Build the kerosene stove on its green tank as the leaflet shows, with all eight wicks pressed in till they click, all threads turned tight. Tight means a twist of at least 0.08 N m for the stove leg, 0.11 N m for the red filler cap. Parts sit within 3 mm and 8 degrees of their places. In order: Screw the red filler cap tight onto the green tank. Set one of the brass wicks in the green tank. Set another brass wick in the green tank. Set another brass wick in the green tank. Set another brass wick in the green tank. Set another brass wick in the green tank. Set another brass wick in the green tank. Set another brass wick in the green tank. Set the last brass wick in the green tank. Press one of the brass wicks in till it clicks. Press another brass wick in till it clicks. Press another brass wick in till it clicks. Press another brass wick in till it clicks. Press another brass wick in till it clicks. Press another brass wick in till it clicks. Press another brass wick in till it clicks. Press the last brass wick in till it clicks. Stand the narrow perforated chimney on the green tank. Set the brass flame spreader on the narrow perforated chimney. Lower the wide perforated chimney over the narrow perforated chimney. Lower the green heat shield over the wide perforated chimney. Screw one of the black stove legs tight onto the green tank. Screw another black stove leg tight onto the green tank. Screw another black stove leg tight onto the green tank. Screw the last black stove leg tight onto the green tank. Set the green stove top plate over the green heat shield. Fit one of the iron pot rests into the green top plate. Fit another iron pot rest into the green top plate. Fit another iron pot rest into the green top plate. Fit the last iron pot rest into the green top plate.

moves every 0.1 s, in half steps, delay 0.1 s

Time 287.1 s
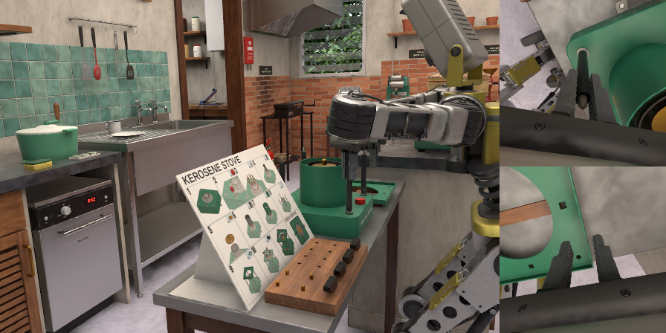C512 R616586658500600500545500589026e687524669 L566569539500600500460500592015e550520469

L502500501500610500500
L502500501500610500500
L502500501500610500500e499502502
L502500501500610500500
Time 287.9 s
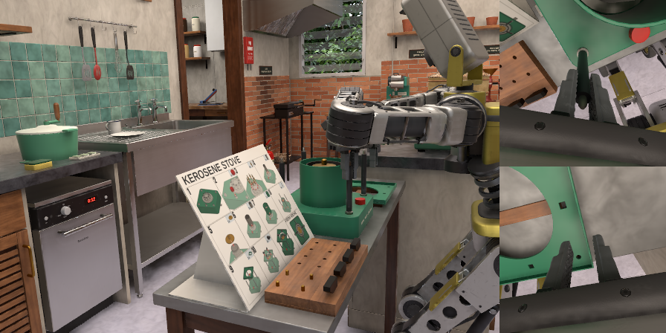C512 R616586658500600500545500589026e687524669 L566569539500600500591500541015e550523469

L500500500500564500500
hold
hold
hold
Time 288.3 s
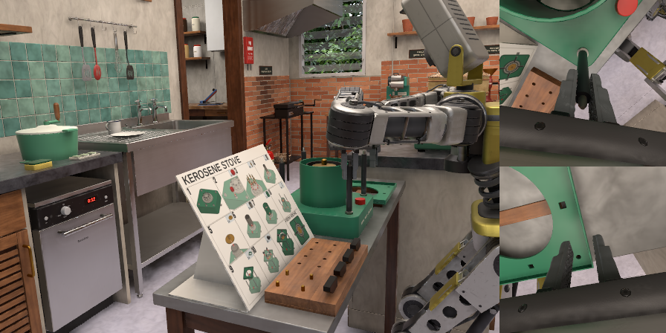C512 R616586658500600500545500589026e687524669 L566569539500600500600500492015e550524469

L500500500500454500510
L500500500500408500509
L500500500500392500500
L500500500500390500500e502488501
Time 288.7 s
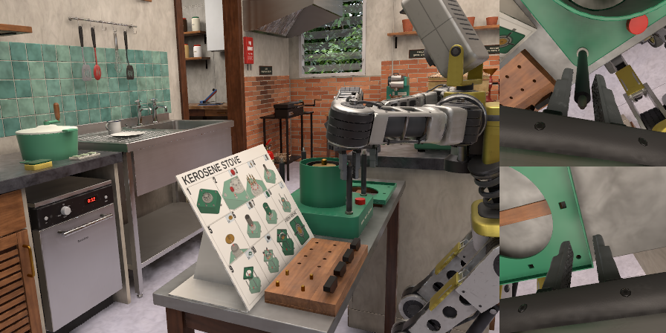C512 R616586658500600500545500589026e687524669 L566569539500600500596500526025e550524469

L500500500500390500500
L500500500500390500500
L500500500500390500500
L500500500500390500500e502488501
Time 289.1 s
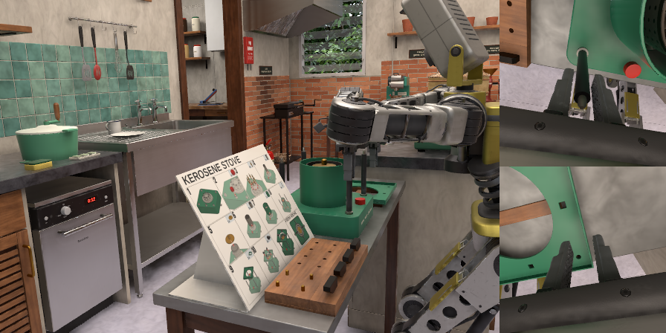C512 R616586658500600500545500589026e687524669 L566569539500600500535500593024e550522469

L500500500500390500500
L501500498500390500500
L501500498500392500500
L500500500500392500500e503488499
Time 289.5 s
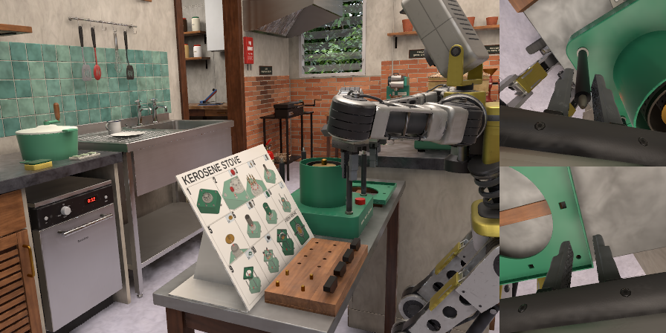C512 R616586658500600500545500589026e687524669 L566569539500600500454500589024e550520469

L500500500500390500500
L499498502500390500500
L500500500500390500500
L500500500500390500500e503488499
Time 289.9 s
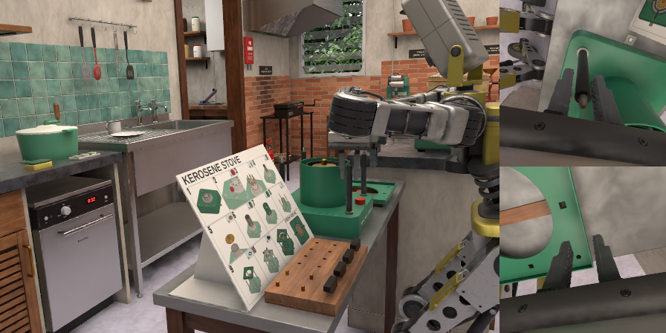C512 R616586658500600500545500589026e687524669 L566569539500600500403500526024e551519468

L500500500500390500500
L500500500500392500500
L500500500500392500500
L500500500500390500500e503488499
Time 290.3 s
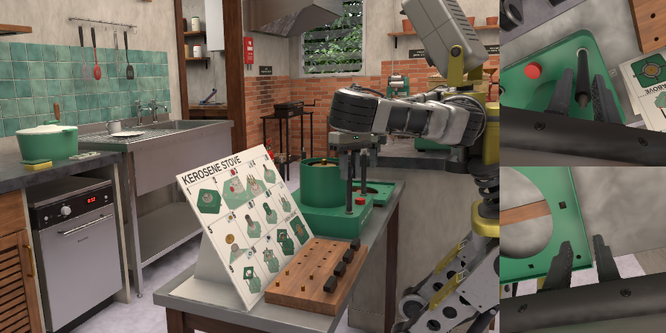C512 R616586658500600500545500589026e687524669 L566569539500600500411500455024e551517468

L500500500500390500500
L500500500500390500500
L500500500500390500500
L500500500502390501500e504486499
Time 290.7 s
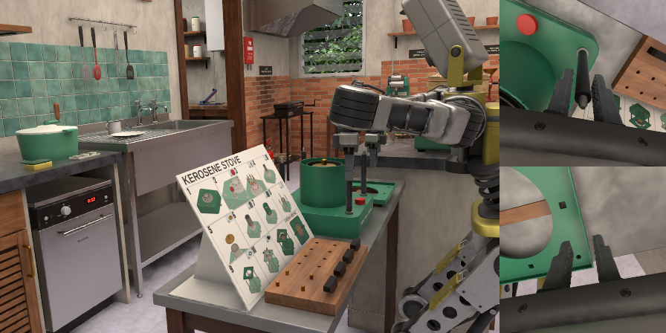C512 R616586658500600500545500589026e687524669 L566569539500600499484499401024e551515468

L500500500502392501500
L500500500500392500500
L500500500500390500500
L500500500500406500476
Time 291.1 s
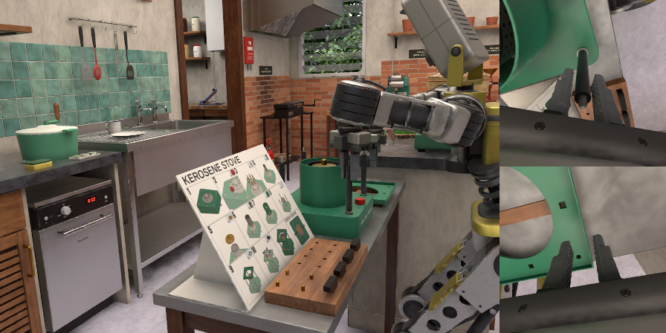C512 R616586658500600500545500589026e687524669 L566569539500600500562500422024e552513468

L500500500500484500500e501494496
L500500500500564500500
L500500500500602500500
L500500500500610500500
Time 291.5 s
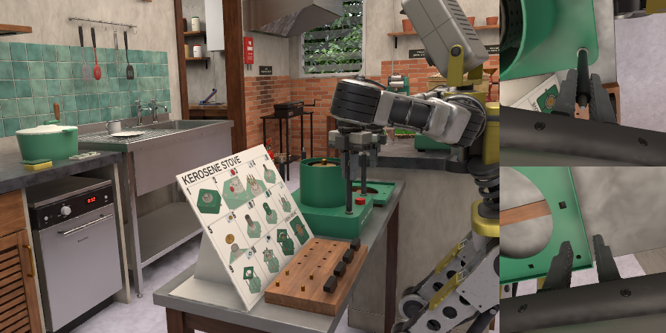C512 R616586658500600500545500589026e687524669 L566569539500600500558500418015e552512468

L500500500500610500500e498508499
L500500500500610500500
L500500500500610500500
L500500500500610500500e499504502
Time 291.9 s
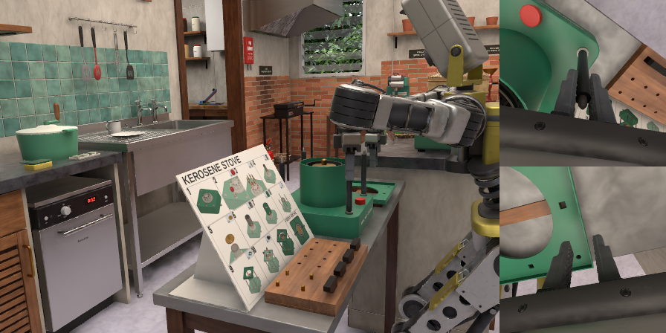C512 R616586658500600500545500589026e687524669 L566569539500600500477500403015e551514468

L500500500500610500500
L500500500500610500500
L500500500500610500500
L500500500500608500500
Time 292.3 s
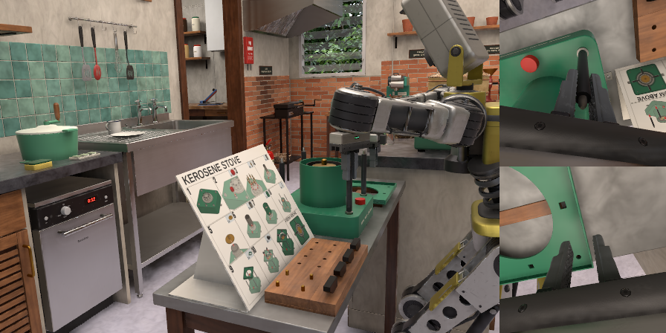C512 R616586658500600500545500589026e687524669 L566569539500600500412500452015e551516468

L500500500500608500500e499504502
L500500500500610500500
L500500500500610500500
L500500500500610500500
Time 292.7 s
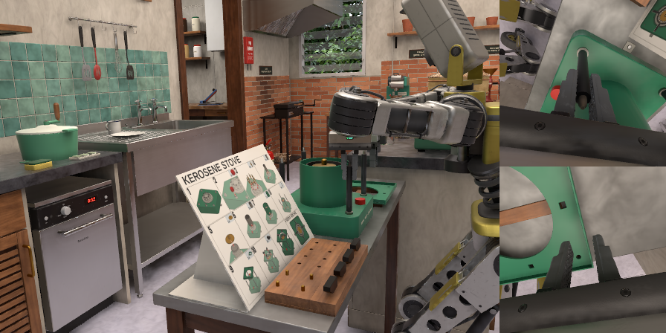C512 R616586658500600500545500589026e687524669 L566569539500600500405500532015e551518468

L502500501500610500500e499502502
L502500501500610500500
L500500500500610500500
L500500500500610500500
